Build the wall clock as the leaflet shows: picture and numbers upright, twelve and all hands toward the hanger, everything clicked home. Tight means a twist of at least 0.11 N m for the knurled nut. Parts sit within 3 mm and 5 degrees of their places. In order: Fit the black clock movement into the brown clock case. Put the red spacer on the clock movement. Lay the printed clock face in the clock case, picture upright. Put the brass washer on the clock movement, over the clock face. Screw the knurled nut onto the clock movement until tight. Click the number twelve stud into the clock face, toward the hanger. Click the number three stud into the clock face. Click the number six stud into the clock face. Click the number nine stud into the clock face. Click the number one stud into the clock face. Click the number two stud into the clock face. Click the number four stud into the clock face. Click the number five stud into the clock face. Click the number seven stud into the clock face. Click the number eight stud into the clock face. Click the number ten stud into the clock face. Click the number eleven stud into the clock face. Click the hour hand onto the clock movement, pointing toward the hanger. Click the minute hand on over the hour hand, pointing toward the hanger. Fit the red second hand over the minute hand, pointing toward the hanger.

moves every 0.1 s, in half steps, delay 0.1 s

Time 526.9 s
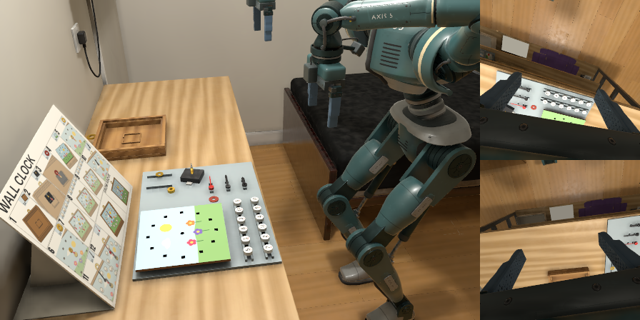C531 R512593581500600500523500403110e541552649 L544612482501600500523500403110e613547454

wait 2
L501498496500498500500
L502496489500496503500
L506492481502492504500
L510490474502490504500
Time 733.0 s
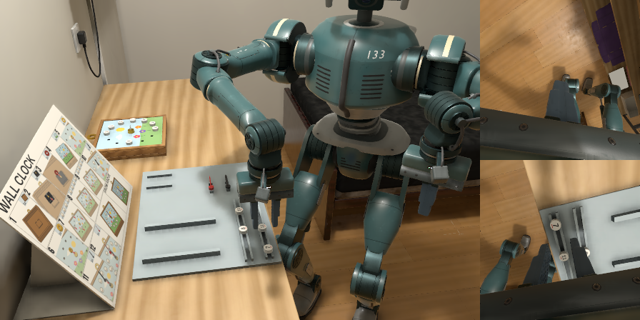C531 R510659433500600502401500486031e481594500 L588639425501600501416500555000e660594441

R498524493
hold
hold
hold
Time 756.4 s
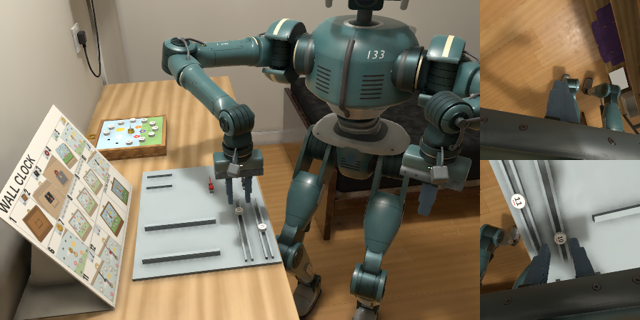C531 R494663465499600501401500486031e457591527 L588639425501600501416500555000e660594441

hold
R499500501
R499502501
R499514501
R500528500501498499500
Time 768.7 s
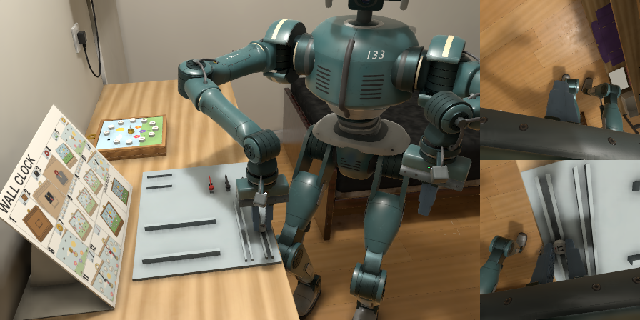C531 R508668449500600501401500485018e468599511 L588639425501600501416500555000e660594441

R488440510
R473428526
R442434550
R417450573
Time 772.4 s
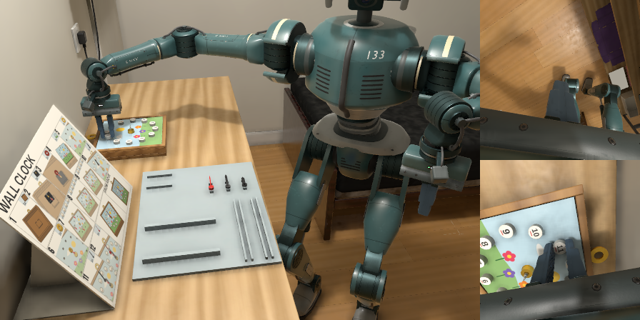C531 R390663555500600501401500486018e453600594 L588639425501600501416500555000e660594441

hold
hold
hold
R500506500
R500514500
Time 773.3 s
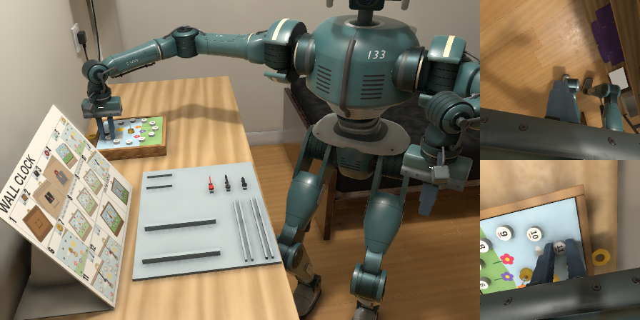C531 R390664555499600501401500486018e452600594 L589639425500600501416500555000e660594441

hold
R500512503
R500504503
R500500500
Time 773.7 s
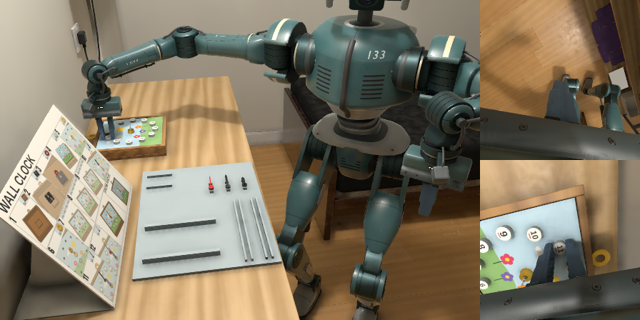C531 R390664554500600501401501486018e453600594 L588639425501600501416500555000e660595441

R500498500
hold
hold
R500498500500500500513
hold
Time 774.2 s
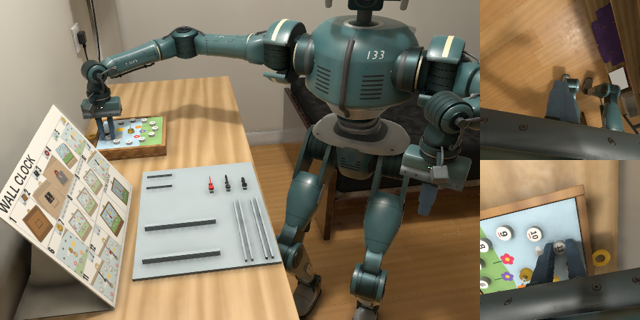C531 R390664555501600501401501486023e453600594 L588639425501600501416500555000e660594441

hold
hold
R500500500
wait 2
R500484500
R504466498
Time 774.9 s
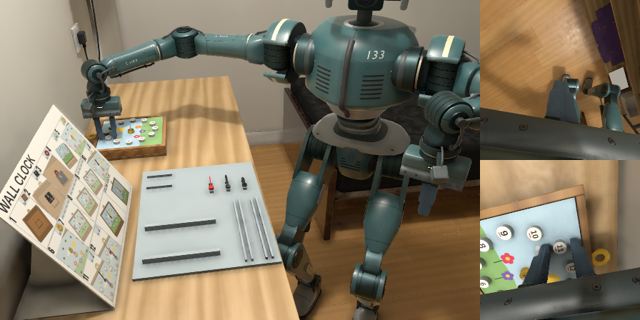C531 R390664555501600501401501486031e453600594 L588639425501600501416500555000e660594441

R525450488
R549448474
R572458461
R589474452
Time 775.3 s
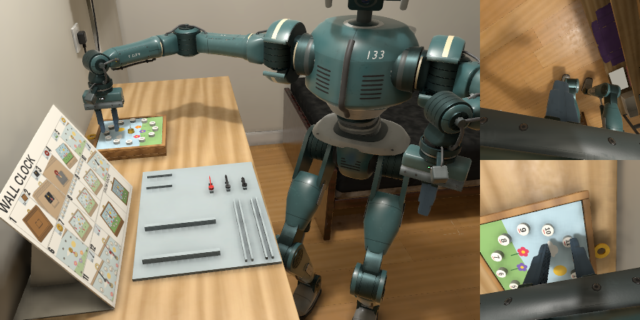C531 R397654551500600501401500486031e455600599 L588639425501600501416500555000e660594441

R599486447
R601494444
R601498444
R603502443501500499500
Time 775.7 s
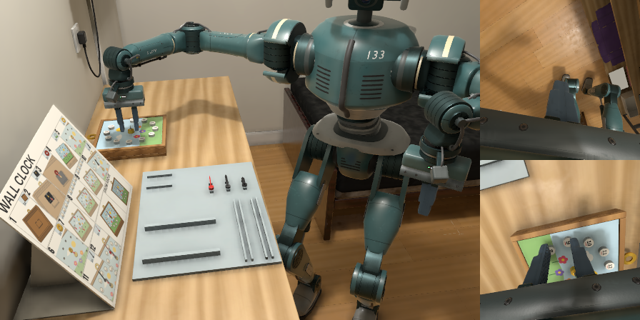C531 R417651539500600501401500486031e457599603 L588639425501600501416500555000e660594441

R603502443
R603502443
R601502444
R601502444
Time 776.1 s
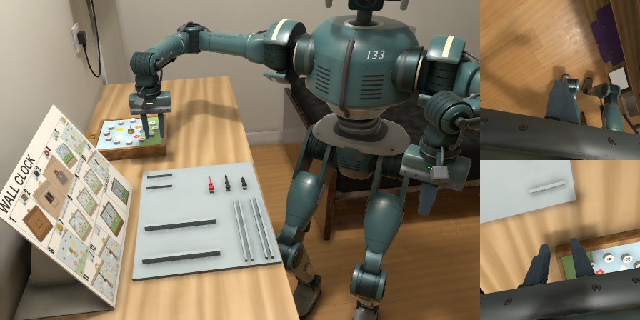C531 R438651528499600502401500486031e455599599 L588639425501600501416500555000e660594441

R600500443
R600500443
R601500444e477492434 Le499500501
R601500444e479490423
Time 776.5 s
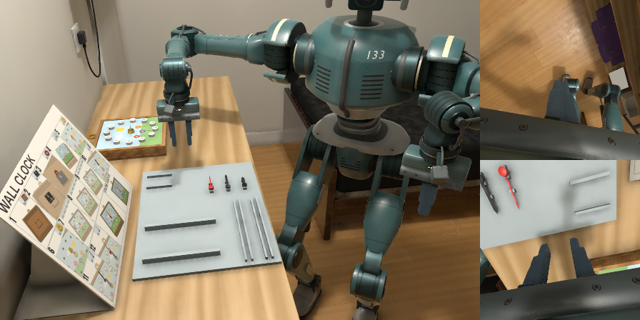C531 R459651516500600502401500486031e450599587 L588639425501600501416500555000e660594441

R600500443e480488413
R601506444500500500500e483492404
R599512444e491494393
R596522447e498498391
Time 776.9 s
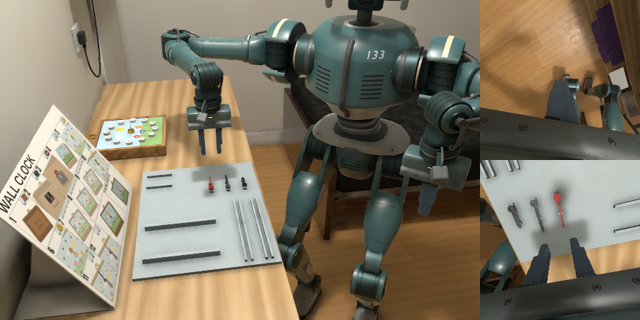C531 R481652504499600502401500486031e447597567 L588639425501600501416500555000e660595441

R582536453e504508402
R564548464
R536550479
R515542492
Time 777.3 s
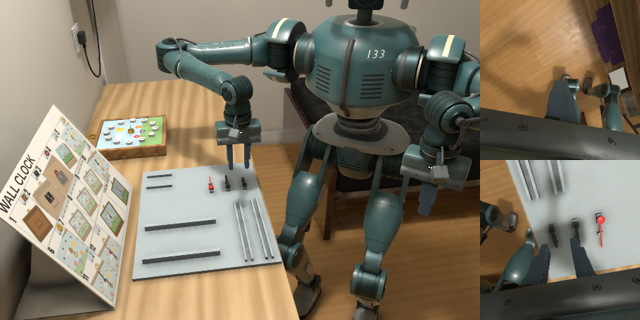C531 R496660495499600502401500486031e448600550 L588639425501600501416500555000e660594441

R504524498
hold
hold
hold
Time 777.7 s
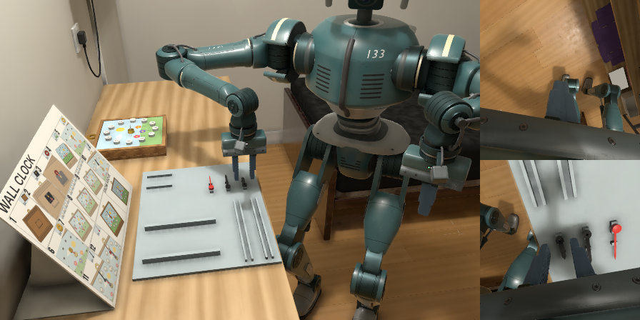C531 R497664495500600501401500486031e448601550 L588639425501600501416500555000e660594441

R500512500499498501495
R500524500
R500528500
R500524500499500499500
R500514500
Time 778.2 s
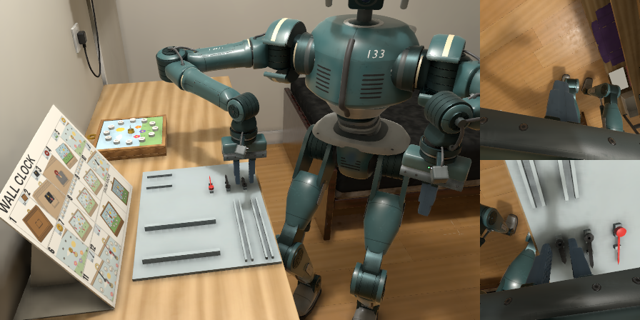C531 R497669495499600501401499485026e448604550 L588639425501600501416500555000e660594441

hold
hold
R500500500500500500474
hold
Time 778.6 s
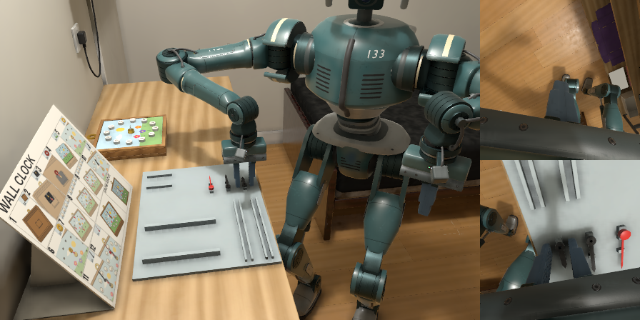C531 R498670495500600500401500485024e448604550 L588639425501600501416500555000e660594441

hold
hold
hold
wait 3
R500484500
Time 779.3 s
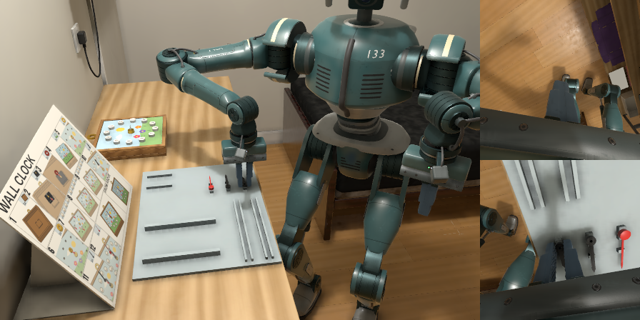C531 R498670495500600500401500485013e448604550 L588639425501600501416500555000e660594441

R497464500500496500500
R486440509500484500500
R470426524501472501500
R441432549501460499500
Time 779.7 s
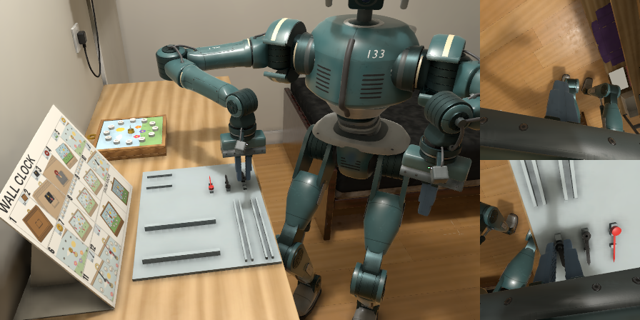C531 R496661496499600500403499477013e447599555 L588639425501600501416500555000e660594441

R414448568501454499500
R396470581500452500500
R391486584501450501500
R390498586503450500500
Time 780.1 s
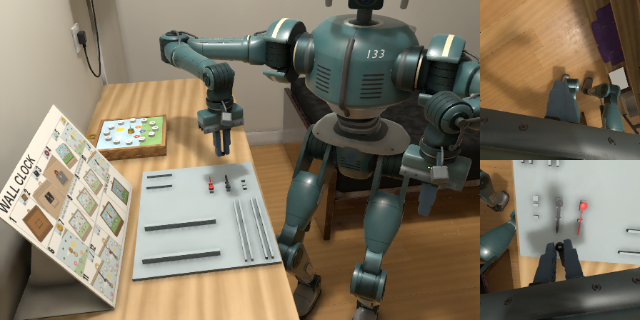C531 R477651510500600500415500447013e449598583 L588639425501600501416500555000e660594441

R391500584501450501500
R391502584501450501500e544508599
R388500584501450501500e544510582
R388500584501450501500e540512565 Le501504499
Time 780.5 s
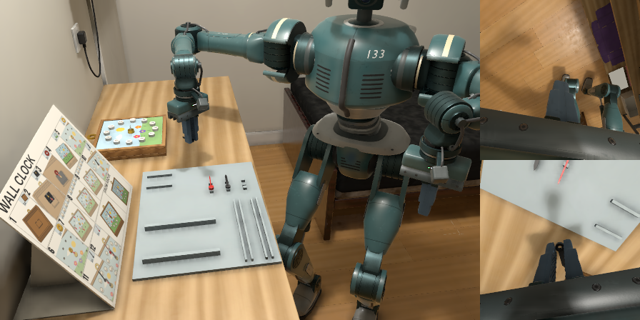C531 R457651526500600500436500424013e456599601 L588639425501600501416500555000e660595441

R388500584501448501500e536510553
R391502584500448500500
R391502584501450501500
R389502583501450501500
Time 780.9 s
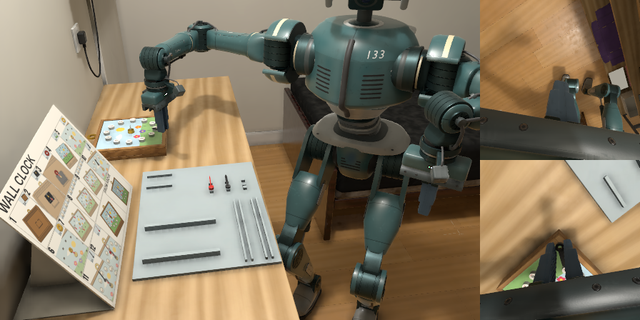C531 R432651546501600500471501404013e464601614 L588639425501600501416500555000e660595441

R392506580501450501500
R402512572500456500500e497502494
R420518559501462501500e493504490
R447526538501474501500
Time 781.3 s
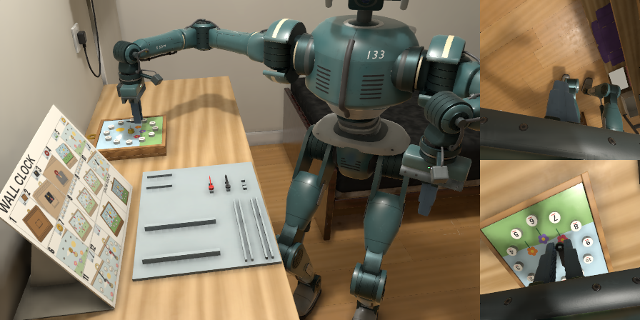C531 R411653563501600501504500400013e464601613 L588639425501600501416500555000e660595441

R472528518501484501500
R487520505500492503500
hold
hold
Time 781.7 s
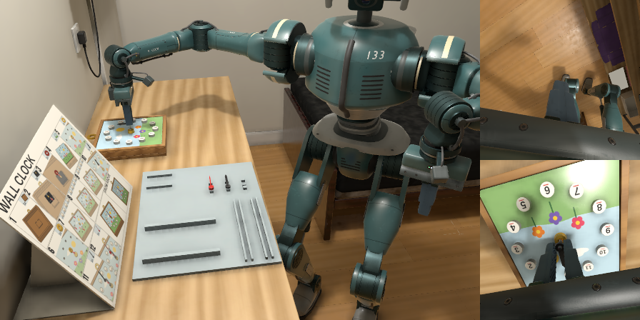C531 R405657567500600501514501401013e464601613 L588639425501600501416500555000e660595441

hold
R501502499500498500500
R501508499
R501516499
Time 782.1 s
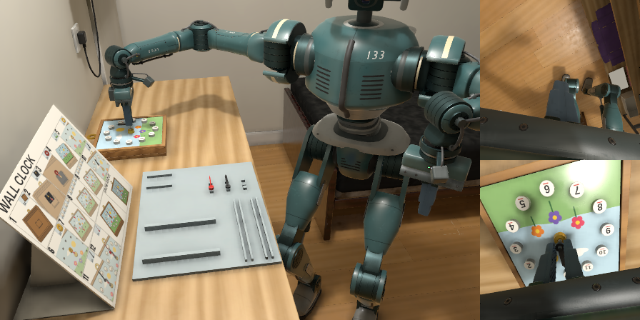C531 R405658566500600501515501401013e464601613 L588639425501600501416500555000e660595441

R500520500
R500516500499500499500
R500510500
hold
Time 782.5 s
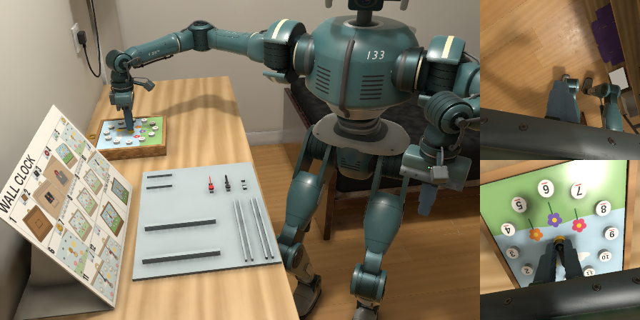C531 R405661566500600500515500401013e464601613 L588639425501600501416500555000e660595441

hold
hold
R500506500
R500512500
R500516500
